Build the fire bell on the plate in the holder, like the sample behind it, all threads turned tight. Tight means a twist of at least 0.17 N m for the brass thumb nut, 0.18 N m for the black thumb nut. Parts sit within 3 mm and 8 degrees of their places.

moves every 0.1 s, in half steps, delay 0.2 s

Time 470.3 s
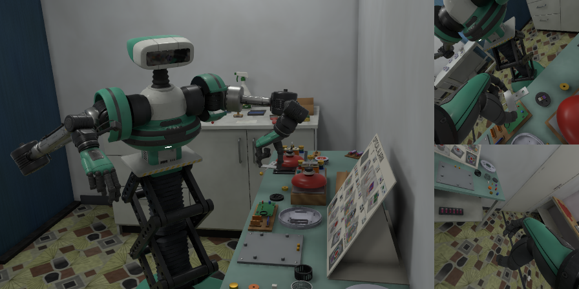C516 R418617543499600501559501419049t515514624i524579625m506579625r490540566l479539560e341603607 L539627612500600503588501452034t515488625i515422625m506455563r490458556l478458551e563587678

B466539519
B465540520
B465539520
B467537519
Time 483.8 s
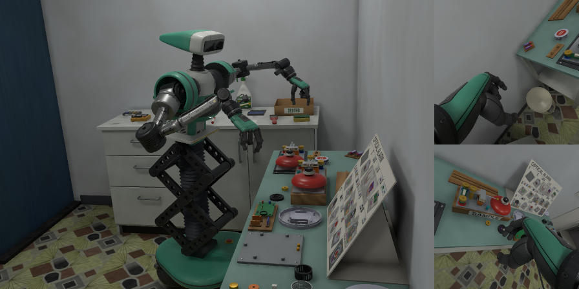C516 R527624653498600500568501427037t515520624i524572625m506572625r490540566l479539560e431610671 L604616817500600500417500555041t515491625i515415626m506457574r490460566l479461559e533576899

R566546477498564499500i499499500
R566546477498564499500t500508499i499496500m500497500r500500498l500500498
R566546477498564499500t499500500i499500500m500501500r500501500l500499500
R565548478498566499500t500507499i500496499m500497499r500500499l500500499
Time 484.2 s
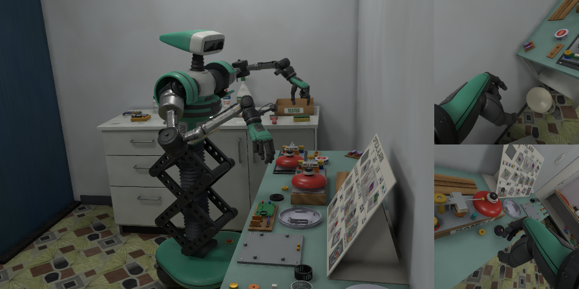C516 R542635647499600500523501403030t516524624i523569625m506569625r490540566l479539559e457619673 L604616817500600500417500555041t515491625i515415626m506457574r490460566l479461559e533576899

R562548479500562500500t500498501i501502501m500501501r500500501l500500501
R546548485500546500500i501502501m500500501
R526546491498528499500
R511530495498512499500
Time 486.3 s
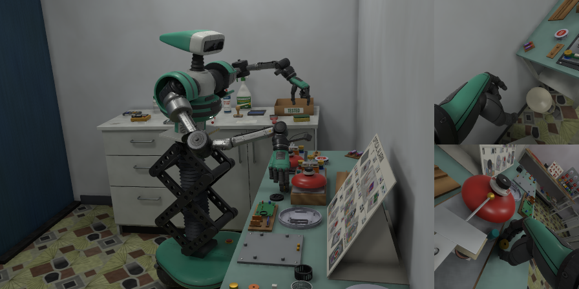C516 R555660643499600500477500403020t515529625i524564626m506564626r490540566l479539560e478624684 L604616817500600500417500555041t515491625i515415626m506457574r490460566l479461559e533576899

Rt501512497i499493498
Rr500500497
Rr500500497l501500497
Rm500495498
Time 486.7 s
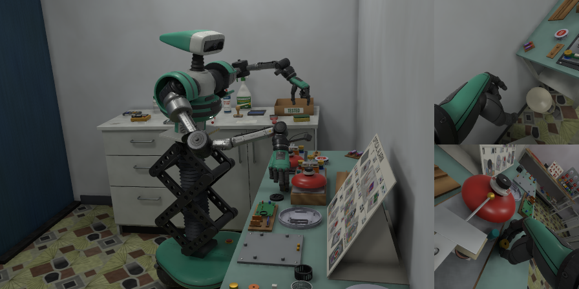C516 R555660643499600500477500403017t515531624i524564625m506564625r490540563l479539557e478624684 L604616817500600500417500555041t515491625i515415626m506457574r490460566l479461559e533576899

Rr500500497
Rr500500497l500500498
hold
hold
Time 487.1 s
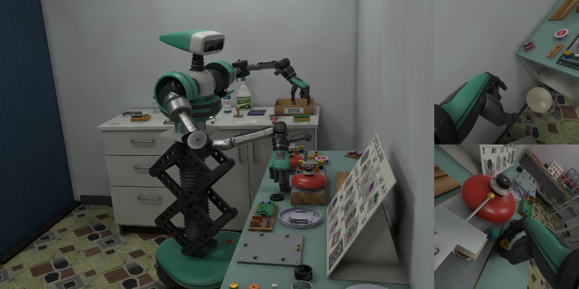C516 R555660643499600500477500403017t515531624i524564625m506563624r490540560l480539554e478624684 L604616817500600500417500555041t515491625i515415626m506457574r490460566l479461559e533576899

R500468500r500501498l500501498e504486491
R502436504e507478486
R505416518500494500500e509476487
R509420537499486502500r499501499l500501499e507484490
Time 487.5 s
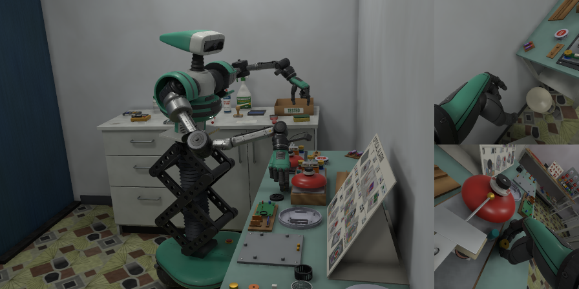C516 R555656643499600500477500403017t515531624i524564625m506563624r491540557l479540552e478622683 L605616817500600500417500555041t515491625i515415626m506457574r490460566l479461559e533576899

R514434555499464502500e492492490
R517456569500444500500e478502490
R519476580500432500500r500502500l500501500e469508492
R521486591500430500500e474510495
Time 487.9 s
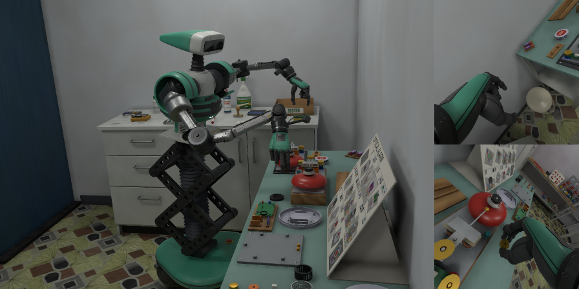C516 R557642651499600499494499400017t515531624i524564625m506563624r490541556l478541551e477620681 L605616817500600500417500555041t515491625i515415626m506457574r490460566l479461559e533576899

R522490596502430501500e481508499
R525488596502432501500e486506500
R525490596500432500500e491504499
R524492598501432498500
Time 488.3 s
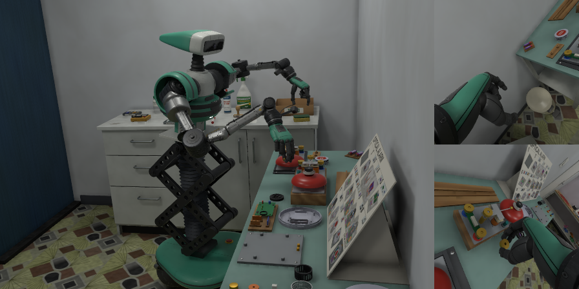C516 R561639670499600499542500409017t515531624i524564625m506563624r490543556l478542551e473622680 L604616817500600500417500555041t515491625i515415626m506457574r490460566l479461559e533576899

R524490598503430499500
R524488598502430501500
R525488596500430500500
R527490597501432498500
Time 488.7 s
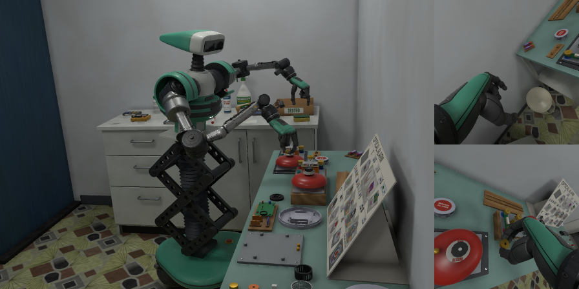C516 R566637689499600499580500440017t515531624i524564625m506563624r490543556l478542551e473623680 L604616817500600500417500555041t515491625i515415626m506457574r490460566l479461559e533576899

R525490596503432499500
R524490598502430501500
R525488596500430500500
R526488599501430498500
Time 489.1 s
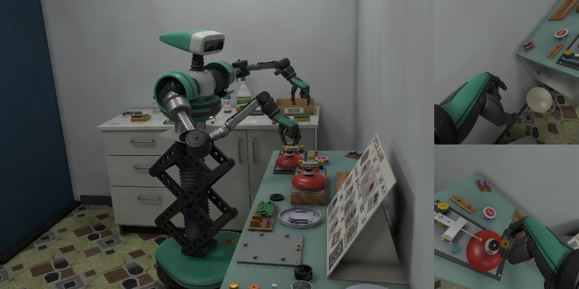C516 R571635709499600499599501484017t515531624i524564625m506563624r490543556l478542551e478622683 L604616817500600500417500555041t515491625i515415626m506457574r490460566l479461559e533576899

R527490597503432499500t500510497i500495499r500500499
R525492596502432501500
R523500588500434500500
R520510575500440500500
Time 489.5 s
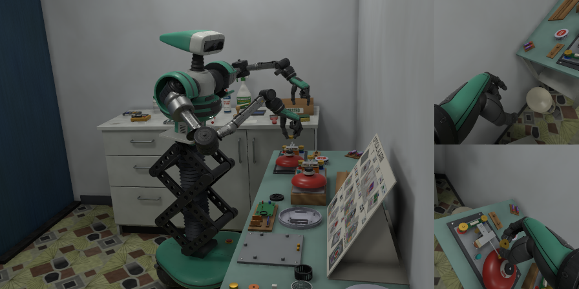C516 R576633729499600499594501533017t515531624i524564625m506563624r490543556l478542551e488621688 L604616817500600500417500555041t515491625i515415626m506457574r490460566l479461559e533576899

R512532551502462501500
R507546526
R502536508501498498500t500508498i499496499
R500514500t500506499i499497499m500496499
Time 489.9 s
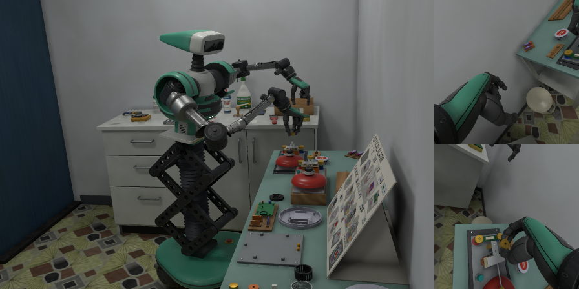C516 R580637743499600498577502563017t515532624i525563625m506563624r490543556l478542551e493621693 L605616818500600500417500555041t515491625i515415626m506457574r490460566l479461559e533576899

hold
hold
R500504500502500501500t501507498
R499510502502500504500
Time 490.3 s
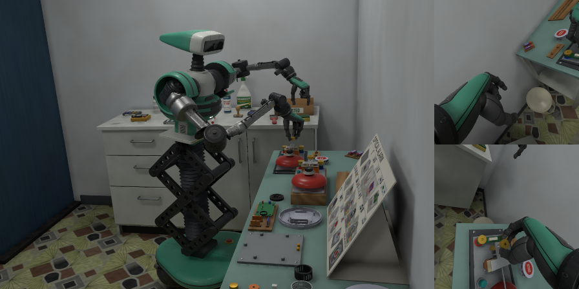C516 R580641743500600499577501563018t515531624i524563625m506563625r490543556l478542551e492622693 L604616817500600500417500555041t515491625i515415626m506457574r490460566l479461559e533576899

R497512501502500504500
R498510499
R501510498
R500508500
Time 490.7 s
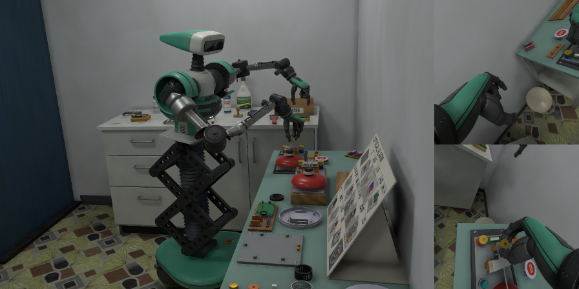C516 R580643743498600500577502564018t515531624i524564625m506563625r490543556l478542551e492623694 L605616817500600500417500555041t515491625i515415626m506457574r490460566l479461559e533576899

R500508500
R500508500
hold
hold
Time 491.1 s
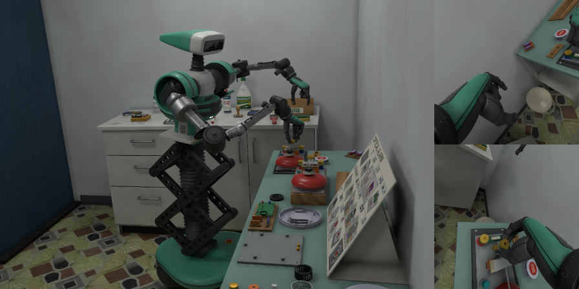C516 R580645743498600500577502564018t515531624i524564625m506563625r490543556l478542551e492623694 L605616817500600500417500555041t515491625i515415626m506457574r490460566l479461559e533576899

hold
R497500501500548500500
R497498501498598499500t501508498m499496498
R499498502498622499500t501509498
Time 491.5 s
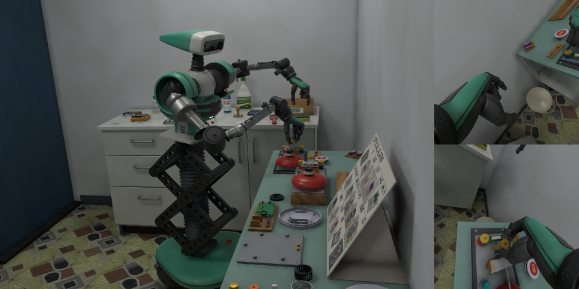C516 R580645743498600500579502562018t515531624i524564625m506563625r490543556l478542551e491624694 L605616817500600500417500555041t515491625i515415626m506457574r490460566l479461559e533576899

R501498503498624499500i499495499m499494498
R501498503498626499500t502510497i499494499m500494498
R502498501498618499500t501508498i499495499m500496498
R500498500498580499500t500503499i500499499m500499499
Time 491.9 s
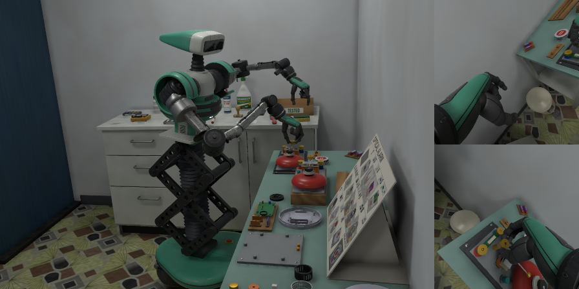C516 R580645743498600500600502494017t515532624i524564625m505563624r490543556l478542551e491628699 L604616817500600500417500555041t515491625i515415626m506457574r490460566l479461559e533576899

R500498500498528499500t500499500i500501500m500501500
R500498500499462502500i500502500m500502500
R498498499499408502500t501498500i500503500m500502500e467490435
R498498499500382500500t500498500i500503500m500503500
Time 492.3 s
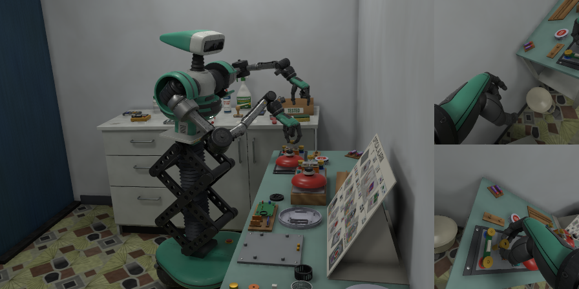C516 R580645744499600500583501444019t514530624i524565625m506564624r490543556l478542551e496629708 L605616818500600500417500555041t515491625i515415626m506457574r490460566l479461559e533576899

R498498499501376498500t501500500i499496500m501501501r500497510l501497509
R500498500503374499500m501502501
R501498498503382499500t500501500i499494500
R501496498504422498500t500503499i500499499m500499499l500500502
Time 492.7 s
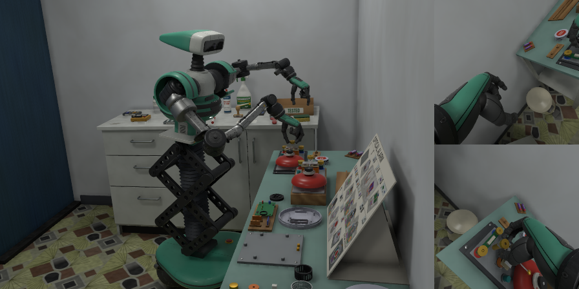C516 R579645744498600499598502521022t515529624i524565626m506567625r490540561l479540555e490625695 L604616817500600500417500555041t515491625i515415626m506457574r490460566l479461559e533576899

R501498498502472497500t500508498i500497498m500496498r500501499l500501498
R498498499500538500500t501512497i499495498m500494498r500500497l501500497
R499500502500590500500t500510498i499496499m500496499l501500497
R501500503500618500500t500510497i499495498m500496499r500500497l501500497
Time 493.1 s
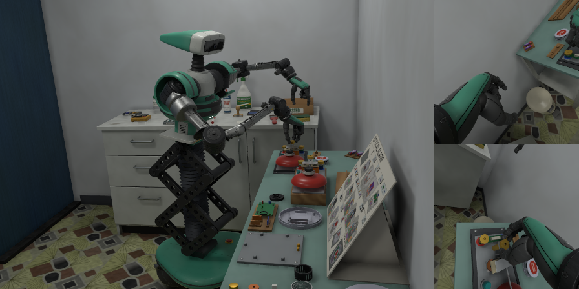C516 R580645743499600499580501559019t516530624i524563625m506565624r490540565l479539559e490623693 L605616817500600500417500555041t515491625i515415626m506457574r490460566l479461559e533576899

R502498501500624500500i499494498r500500497
R502498501500626500500t502510497i499494498m499495498l500500498
R501498498498618499500t501508498i499495499m499496499
R500498500498580499500t500503500i500499500m500499500r500500501l500500501
